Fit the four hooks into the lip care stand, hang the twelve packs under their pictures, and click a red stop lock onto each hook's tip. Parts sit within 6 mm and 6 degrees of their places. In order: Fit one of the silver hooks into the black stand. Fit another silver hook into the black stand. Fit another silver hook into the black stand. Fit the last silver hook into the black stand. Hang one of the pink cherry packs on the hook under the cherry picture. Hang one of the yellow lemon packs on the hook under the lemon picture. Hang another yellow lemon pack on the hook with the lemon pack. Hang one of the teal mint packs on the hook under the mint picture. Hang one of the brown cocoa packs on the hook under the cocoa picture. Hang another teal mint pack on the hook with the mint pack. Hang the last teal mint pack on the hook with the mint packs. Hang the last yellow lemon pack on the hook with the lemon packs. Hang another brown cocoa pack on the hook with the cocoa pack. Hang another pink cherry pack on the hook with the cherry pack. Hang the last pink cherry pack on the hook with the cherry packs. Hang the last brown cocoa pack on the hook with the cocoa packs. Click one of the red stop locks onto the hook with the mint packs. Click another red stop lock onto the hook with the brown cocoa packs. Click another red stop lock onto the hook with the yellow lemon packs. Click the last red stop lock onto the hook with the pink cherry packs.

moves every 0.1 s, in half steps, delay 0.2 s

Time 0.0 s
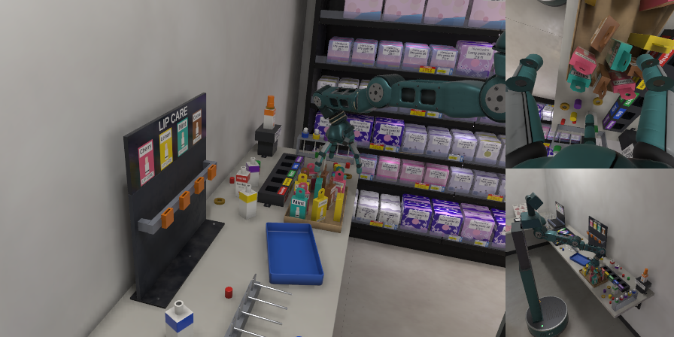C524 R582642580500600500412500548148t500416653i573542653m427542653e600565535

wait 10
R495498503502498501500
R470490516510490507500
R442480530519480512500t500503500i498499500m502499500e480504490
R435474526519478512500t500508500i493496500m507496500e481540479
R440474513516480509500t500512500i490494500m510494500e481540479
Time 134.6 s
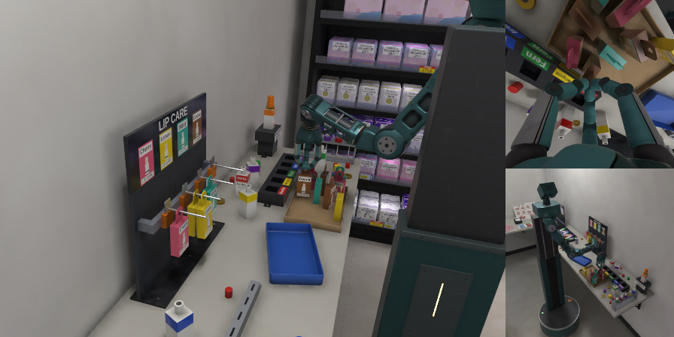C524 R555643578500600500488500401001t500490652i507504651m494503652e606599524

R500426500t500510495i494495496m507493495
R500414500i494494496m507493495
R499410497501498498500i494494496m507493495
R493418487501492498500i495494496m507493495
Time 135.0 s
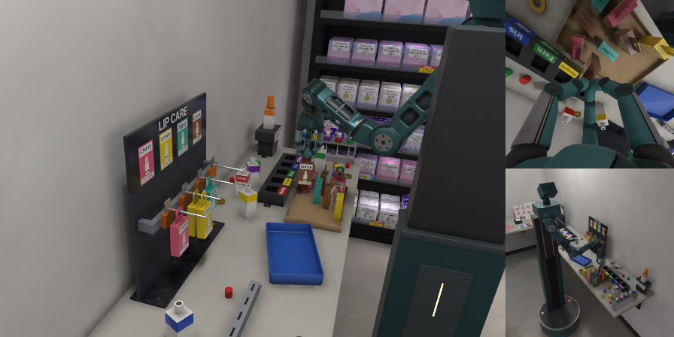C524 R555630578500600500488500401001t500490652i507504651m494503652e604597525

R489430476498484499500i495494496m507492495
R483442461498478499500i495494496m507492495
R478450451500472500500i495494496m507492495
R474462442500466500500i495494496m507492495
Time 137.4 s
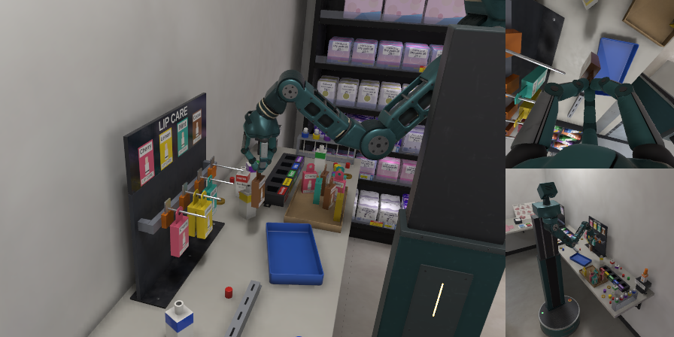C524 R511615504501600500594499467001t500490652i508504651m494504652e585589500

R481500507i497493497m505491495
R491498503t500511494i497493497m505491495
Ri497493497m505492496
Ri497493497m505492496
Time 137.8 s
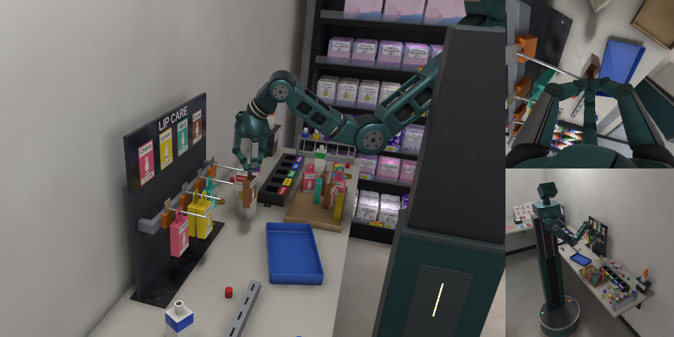C524 R505615505500600500594499467001t500490653i508504651m494504652e581586500

R502500501i497493497m505492496
Ri497493497m506492495
Ri497493497m506492495
Ri497493497m506492496
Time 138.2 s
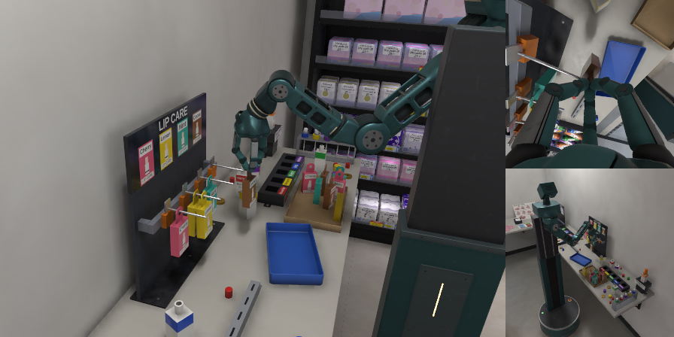C524 R505615505500600500594500467001t500490652i508504651m494504652e581586500

Ri497493497m505492496
R500500500i497493497m505492496
R494498500500496500500i497493497m506492495
R485498500500492500500i498493497m506492495
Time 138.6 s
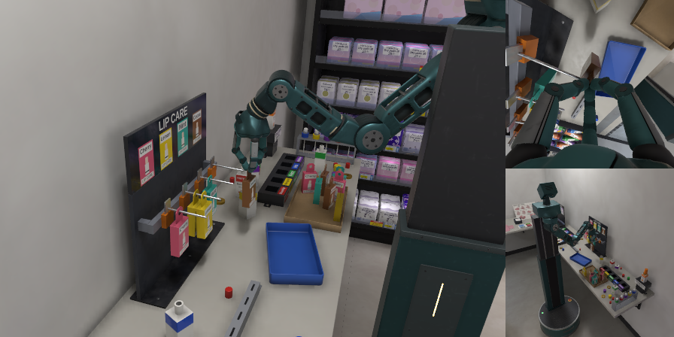C524 R505615505500600500594500467001t500490652i508504651m494504652e581586500

R485500502i498493497m506492495
R489502503i497493497m505492496
R491502503i497493497m505492496
R486500504i497493497m505492496
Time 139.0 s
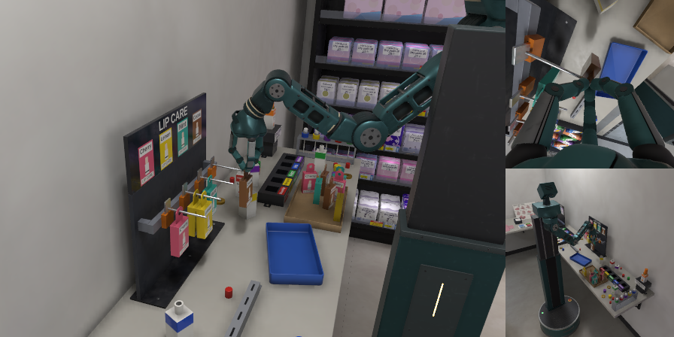C524 R503615505500600500595500470001t500490652i508505651m494504652e579584501

R474498509i497493497m506492495
R461498511i497493497m506492495
R457498512i497493497m506492495
R457498512i497493497m505492496
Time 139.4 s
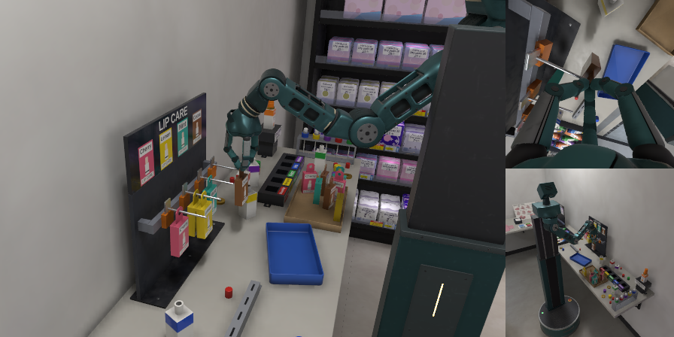C524 R497615507500600500595500470001t500490652i508505651m494504652e576580502

R458498512i497493497m505492496
R460498513i497493497m505492496
R470500509i497493497m506492495
R482502505i497493497m506492495
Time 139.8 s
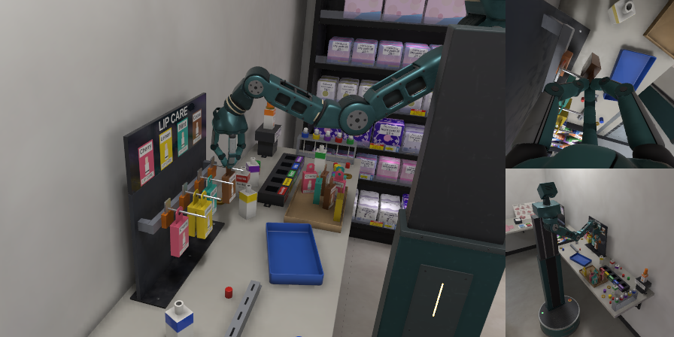C524 R489614509501600500595499470001t500490652i508505651m494504652e571574503

R491502501i497493497m506492495
Ri497493497m505492495
Ri497493497m506492495
Ri497493497m505492496
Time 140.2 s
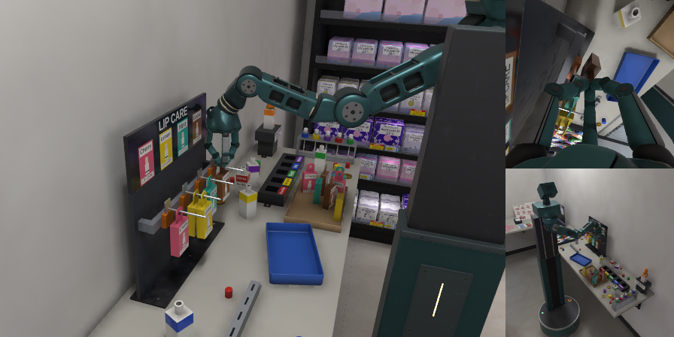C524 R486614510500600500595500470001t500490652i508505651m494504652e567569503

Rt500508496i498495498m504494497
Rt500503499i499498499m501498499
Rt500499500i501500500m499500500
Rt500499500i501501500
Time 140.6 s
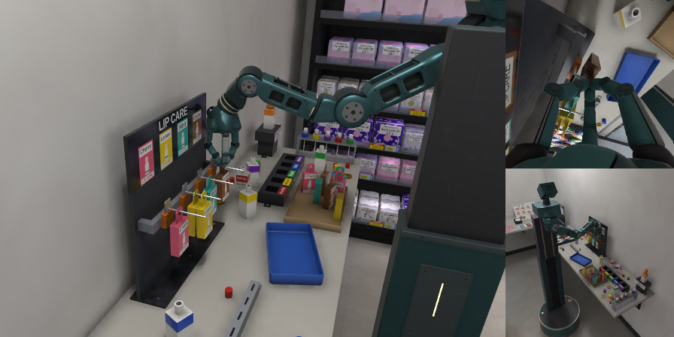C524 R486614510500600500595500470002t500490652i508505651m493504652e567570503

Rt500498500i502501500m499501500
Rt500498500i502501500m498501500
Rt500496500i503502500m497502500
Rt500496500i503502500
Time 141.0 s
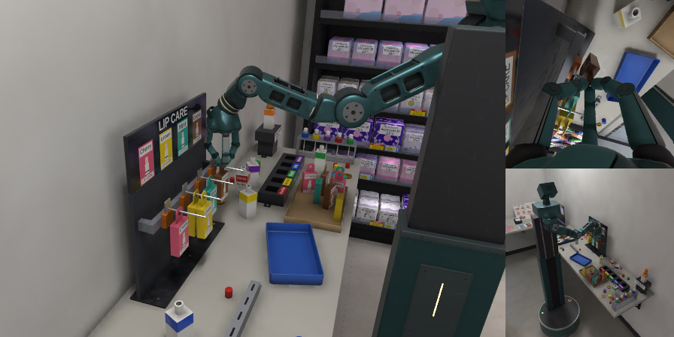C524 R486614510500600500595500470005t500489652i510506651m492505652e567570503

Ri502501500
Rt500496501i499500500
hold
hold
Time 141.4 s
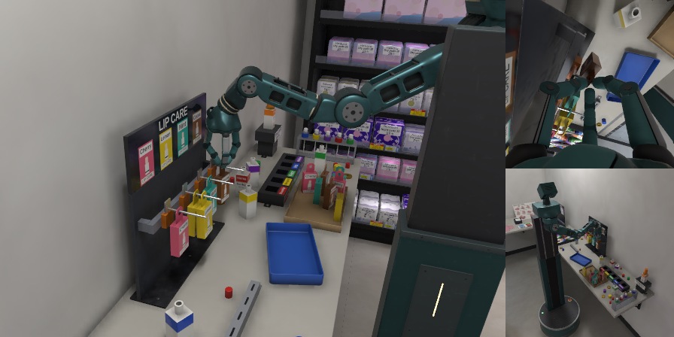C524 R486614510500600500595500470010t500486651i512507651m489506652e567570503

hold
hold
Rt500497502
hold
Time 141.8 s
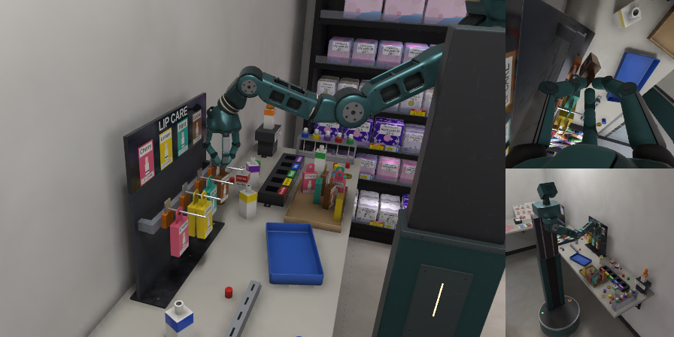C524 R486614510500600500595500470010t500486651i511506651m489506652e567570503

R499498502
R497492501
R503484499
R511474497t500501500
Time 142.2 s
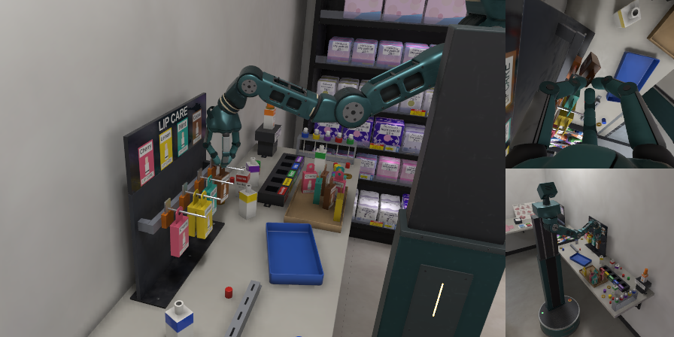C524 R486614511500600500595500470011t500484653i511506651m489506652e567569503

R532472491t500502499m499501500
R560476483i501501501m498501500
R580482485500504500500t500496500i506503501m494504500
R587486498501512498500t500495500
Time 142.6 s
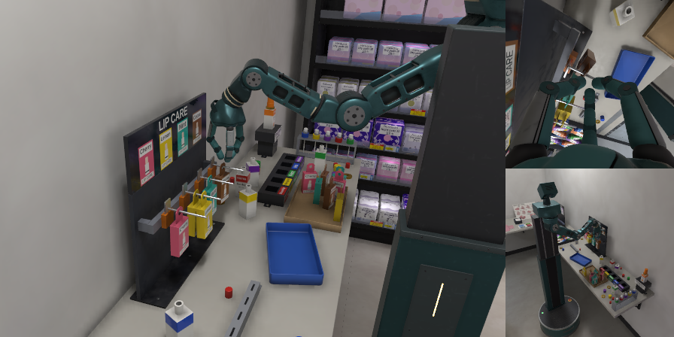C524 R492609509500600500595500470011t500485652i511507652m488507652e571575502

R588490513501522498500
R589494530499530497500i502501500
R589498542499534497500i501501500
R588500553499538497500
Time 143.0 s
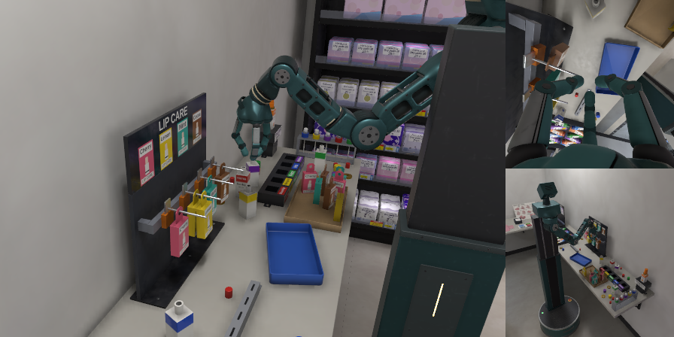C524 R511606510499600500590500457023t500480652i517510652m483510652e581586502

R590504561501540498500
R588506567501540498500
R587508571501540498500
R583510576499540497500
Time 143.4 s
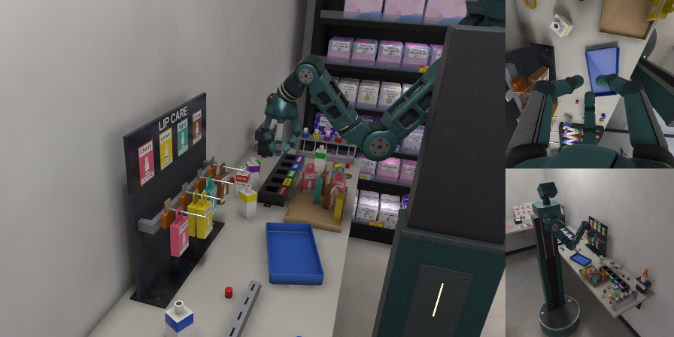C524 R528606521499600499577500437023t500480652i517510652m483510652e589592505

R580512579499540496500
R579514581501540496500
R578516581503538499500
R577518583503538499500
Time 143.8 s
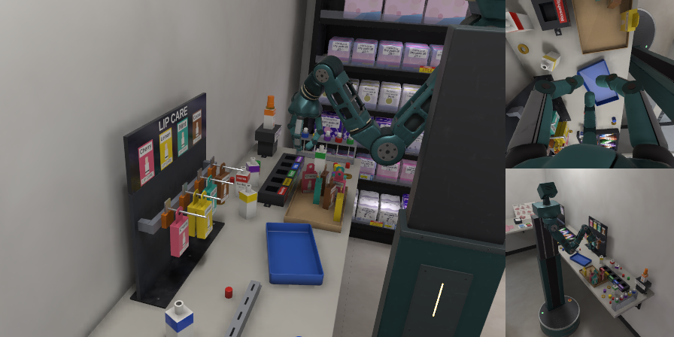C524 R545608536500600498556499417023t500480652i517510652m483510652e598598511

R575520582501538498500
R571522581501538498500
R569524580503538499500
R565526579503540499500
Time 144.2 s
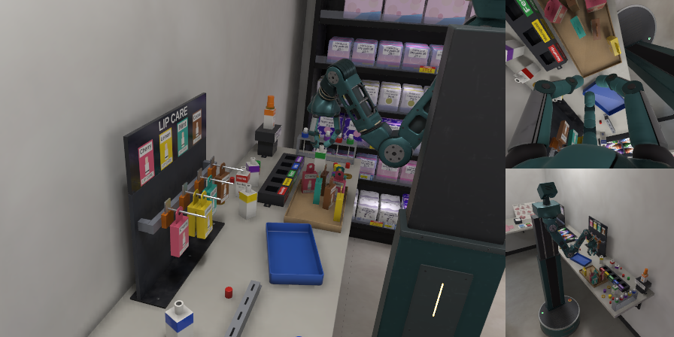C524 R564613556500600499527499404023t500480652i517510652m483510652e609602517

R563530574503540499500
R558532568503538499500
R554534561503536499500
R548536555502536501500
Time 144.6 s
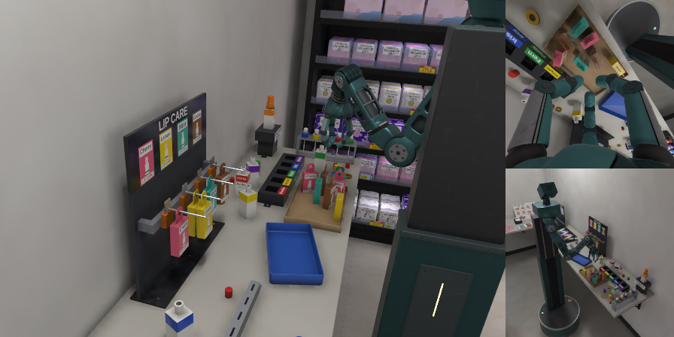C524 R577619572500600500498500400023t500480652i517510652m483510652e616603521

R540540546502532501500
R530544537500526500500
R520548523501518498500
R510550509
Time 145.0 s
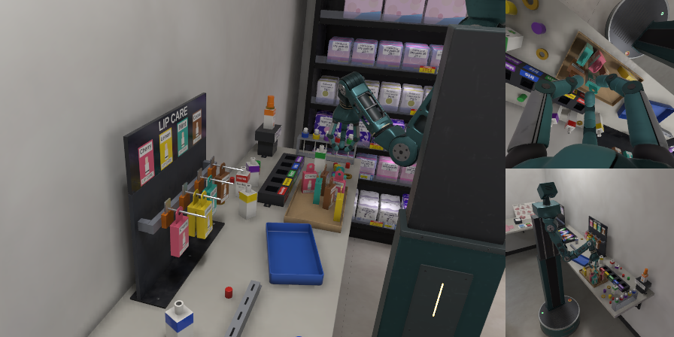C524 R586628582500600500475499403023t500480652i517510652m483510652e620603523

R502544501502502501500
R499532497
R500518500
R500508500
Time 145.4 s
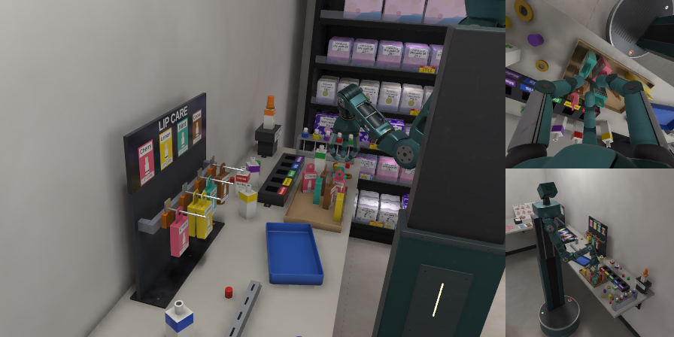C524 R587637583500600500471500404023t500480652i517510652m483510652e622605520

R500502500
hold
hold
hold
R499514504500504500500
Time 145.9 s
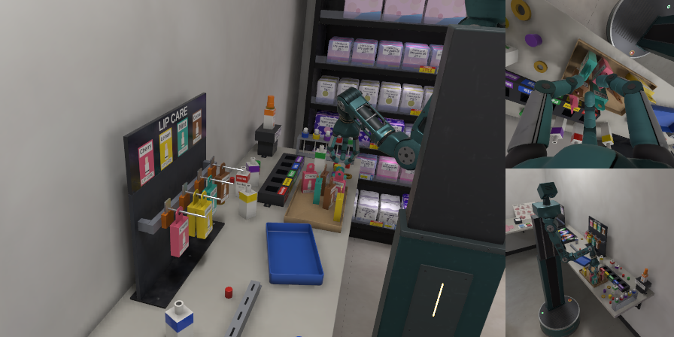C524 R587638583500600500471500404023t500480652i517510652m483510652e623605520

R498530506500506500500
R499534504
R500530500500502500500
R500520500
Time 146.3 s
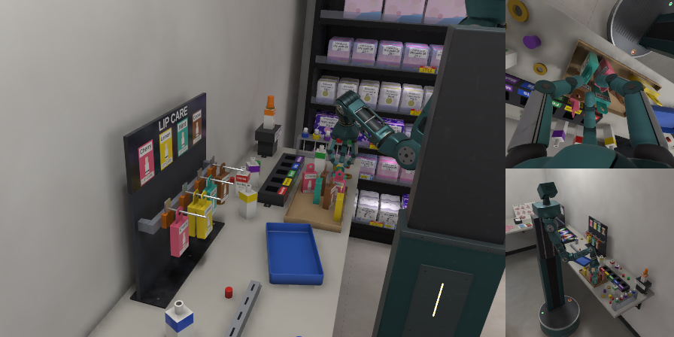C524 R587643584500600500468500405023t500480652i517510652m483510652e623605520

R500510500
hold
hold
Rt500503500i498499500m502499500
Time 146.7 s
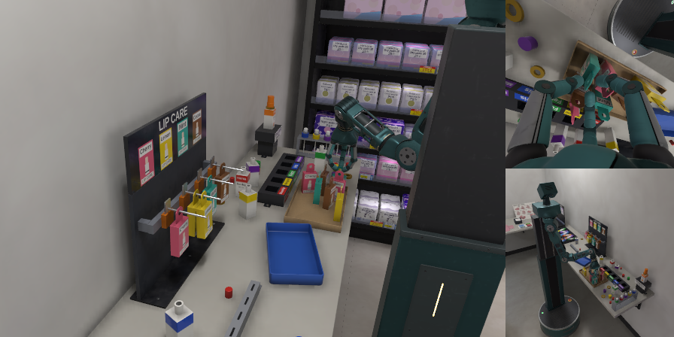C524 R587646584500600500468500405023t500480652i517510652m483510652e623605519

Rt500505500i496498500m504498500
Rt500505500
Rt500505500i496498500m504498500
Rt500505500i496498500m504498500
Rt500505500i496498500m504498500
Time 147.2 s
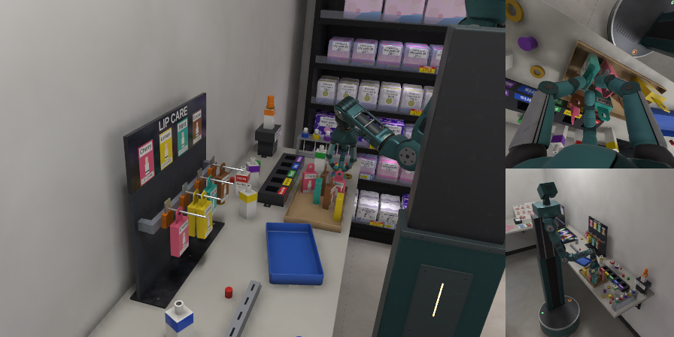C524 R587646584500600500468500405015t500485652i514508652m486508652e623605519

Rt500505500i496497500m504498500
Rt500505500i495497500m504497500
Rt500502499i498499499m502499499
Rt500505497i494497496m506496496
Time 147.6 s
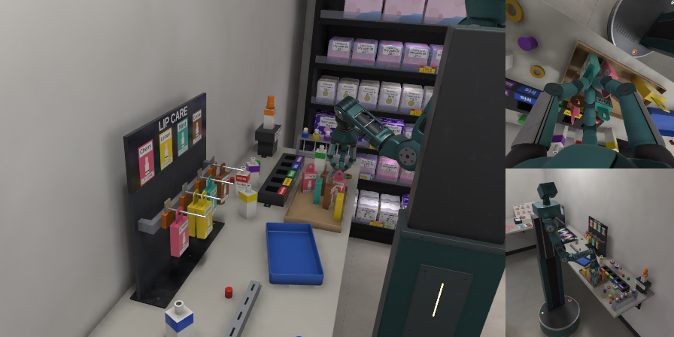C524 R587646584500600500468500405006t500490653i510506653m490506653e623605519

R500502500t500509494i491495493m510494493
Ri491495494
Rt500510495
Rt500509495i494496496m506496496
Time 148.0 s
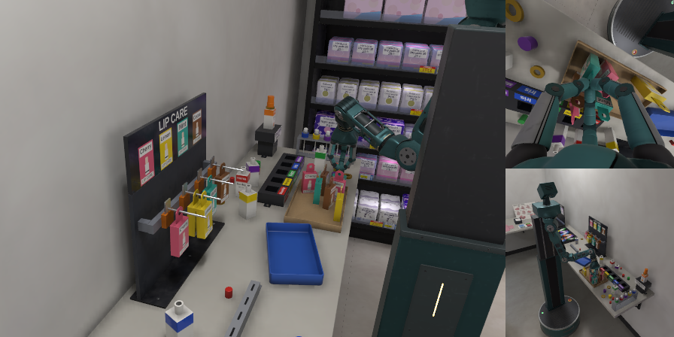C524 R587646584500600500468500405001t500490652i507504651m493504651e623605519

Ri492495495m508495495
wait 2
R500492500
R500482500
R500468500
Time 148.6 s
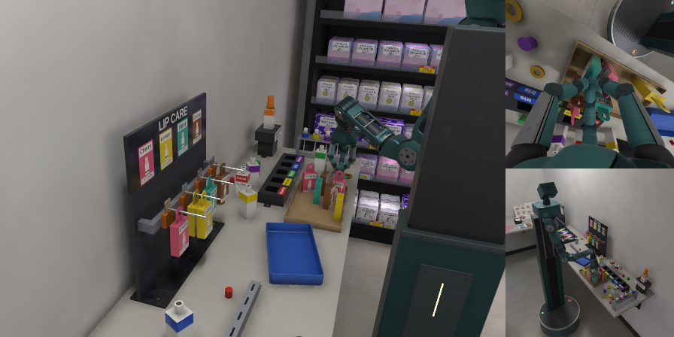C524 R587645584500600500468500405001t500490652i507504650m493504651e623605519

R500456500
R500440500
R500426500
R500416500
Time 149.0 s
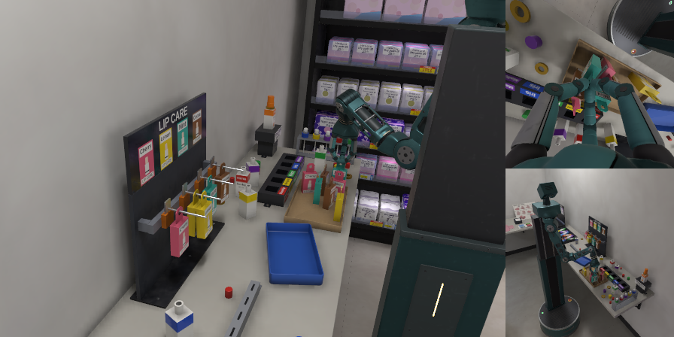C524 R587636584500600500468500405001t500490652i507504650m493504651e621604521

R499412497
R489422488500492500500
R476438476500484500500
R461454463500476500500
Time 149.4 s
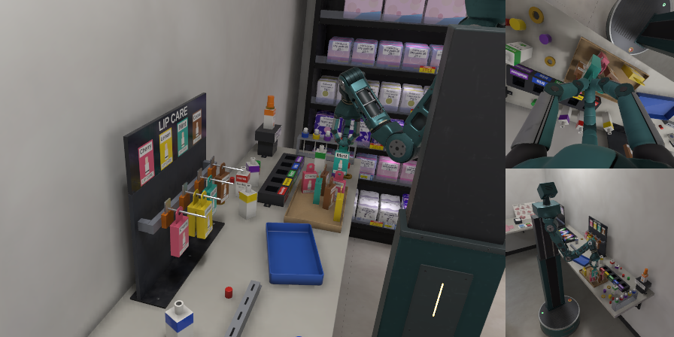C524 R586619583500600501470501405001t500490652i507504650m493504651e616601527

R452466452503470499500
R445478441503466499500
R439486433500464500500
R435490427499462502500
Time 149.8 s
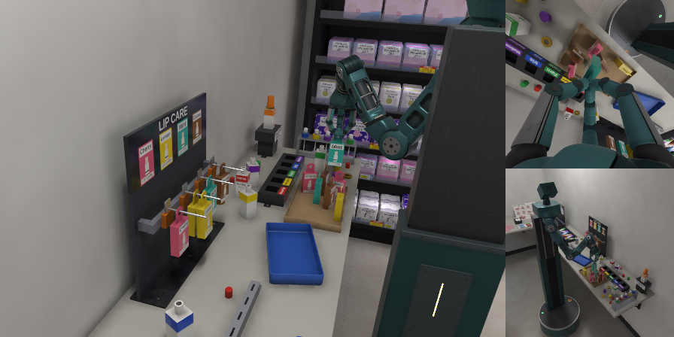C524 R576611573500600502490502401001t500490652i507504650m493504651e611600525

R432492422499462502500
R432494416500462500500
R433496412500462500500
R434496408498460499500
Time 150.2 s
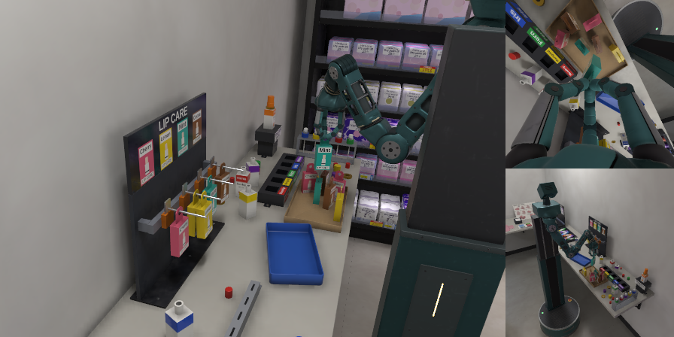C524 R564609559499600503515503401001t500490652i507504650m493504651e607600520

R436496409496460499500
R436496409496462499500
R438496410498462499500
R439498408497462501500
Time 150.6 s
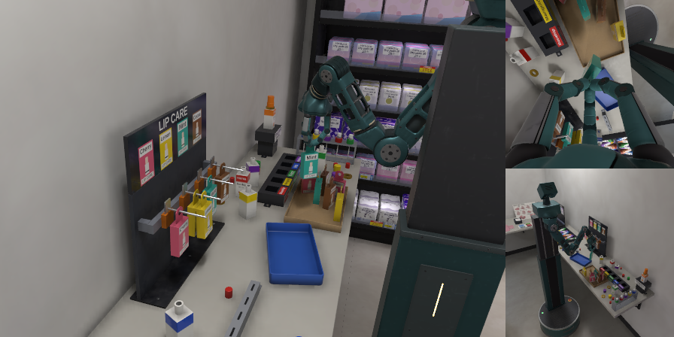C524 R548608537500600501546501411001t500490652i507504650m493504651e600599510

R439498406497462501500
R439500406498462499500
R439500408498462499500
R437504407498462499500
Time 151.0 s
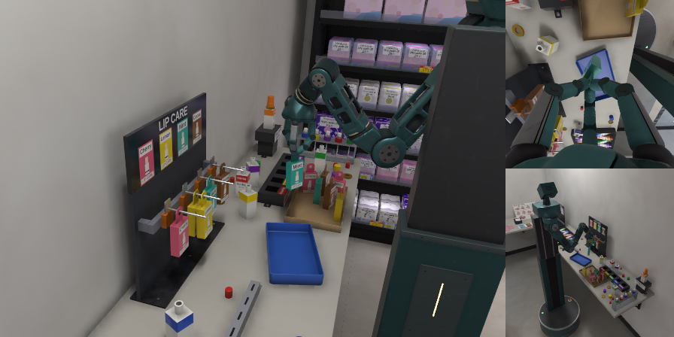C524 R536608520500600501567501425001t500490652i507504650m493504651e596597505

R436506409499464502500
R437508413499464502500
R440512418497466501500
R441516427497470501500
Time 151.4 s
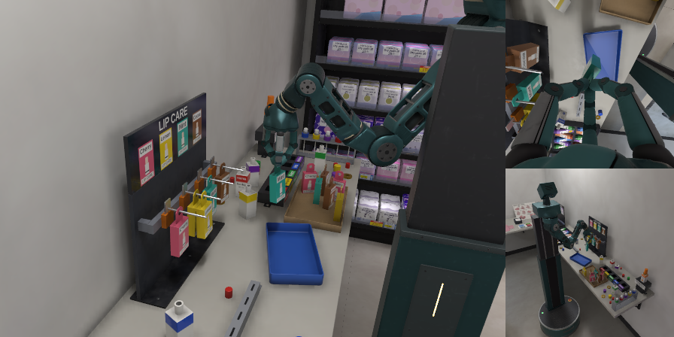C524 R522609500501600501584500446001t500490652i507504650m493504651e589592497

R444520438499474502500
R448522452499478502500
R451522468497484501500
R455514488499492502500
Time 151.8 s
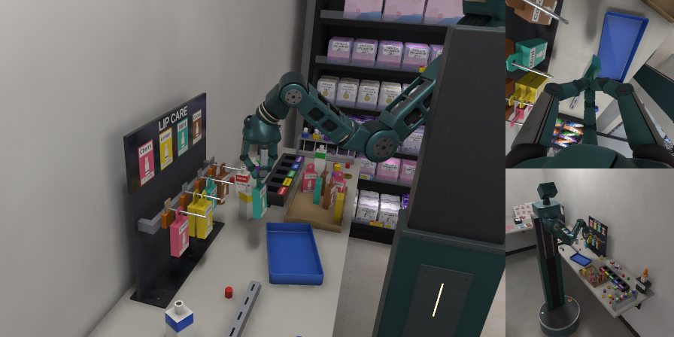C524 R509613484501600501595499468001t500490652i507504650m493504651e582586490

R461504505
R472498510499500502500
R482498509
R490500505
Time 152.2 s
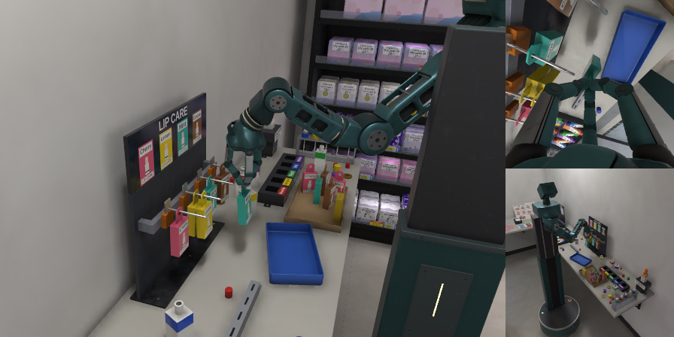C524 R501615483501600500596499471001t500490652i507504650m493504651e578582489

R497500501
hold
hold
hold
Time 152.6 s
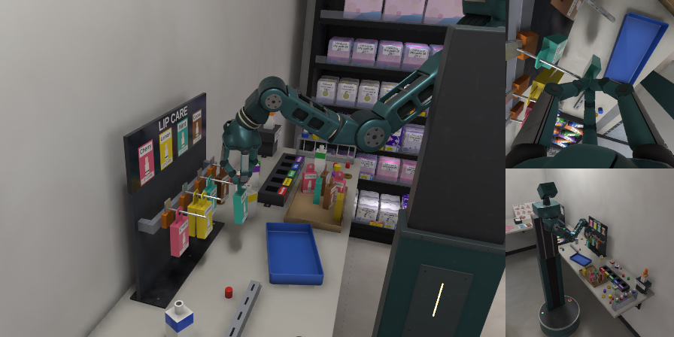C524 R499615483500600500596500472001t500490652i507504650m493504651e577580490

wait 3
R501500503
hold
hold
R500500500
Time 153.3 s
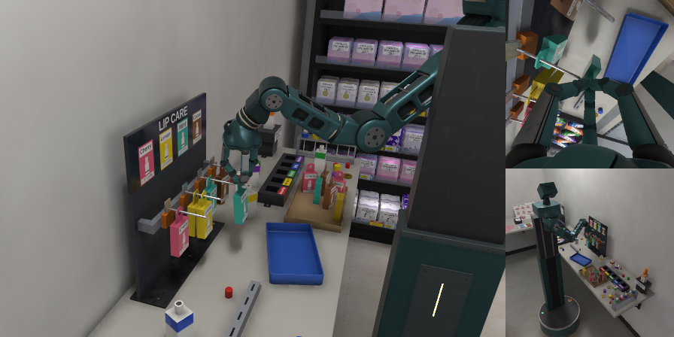C524 R499615484500600500596500471001t500490652i507504650m493504651e577581490

hold
R496498501
R487498500503500505500
R485498502502500507500
R487500502
R489500503
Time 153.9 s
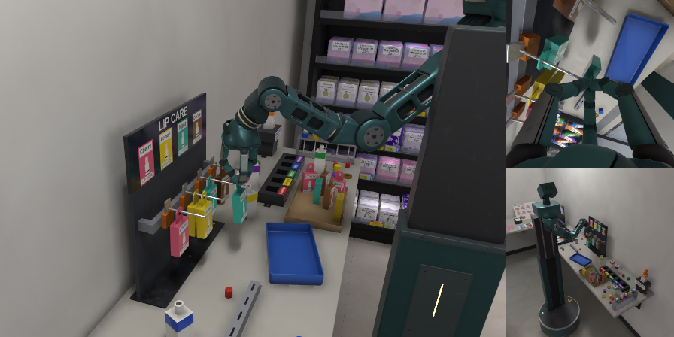C524 R497615484498600501596502471001t500490652i507504650m493504651e576580490

R489500503
R481500507
R469498511
R458498512
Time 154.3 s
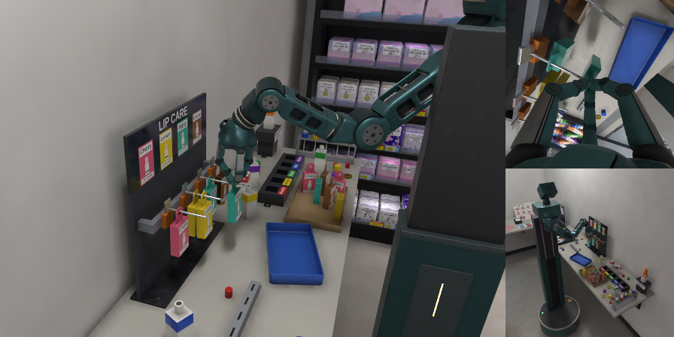C524 R495615485497600501596503472001t500490652i507504650m493504651e574578490

R457498512
R464498510
R477502507
R488502505
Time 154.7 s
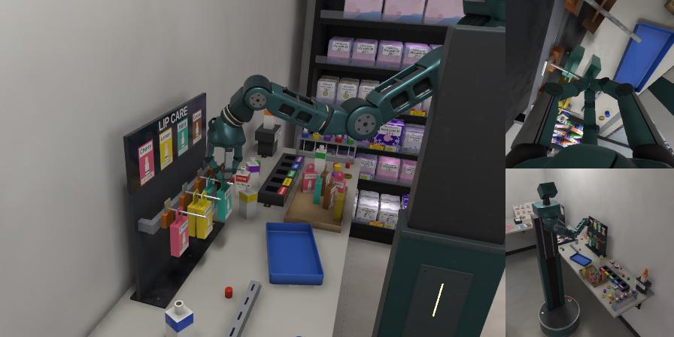C524 R487615487498600501596503472001t500490652i507504650m493504651e570572491

hold
hold
hold
hold
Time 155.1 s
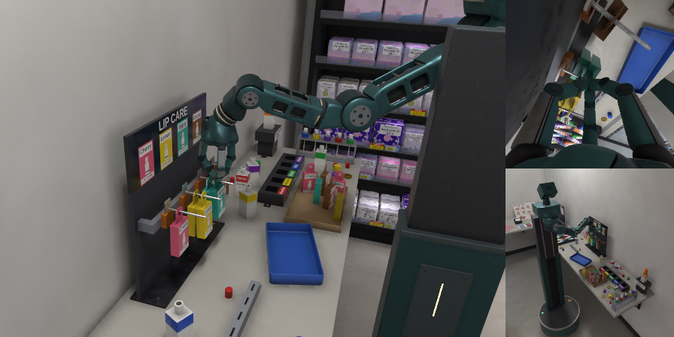C524 R484615488497600501596503471001t500490652i507504650m493504651e567568491

Rt500509496
R500502500t500505497i496498497m504497497
Rt500499499i502501500m498501500
Rt500495500i506503502m494503502
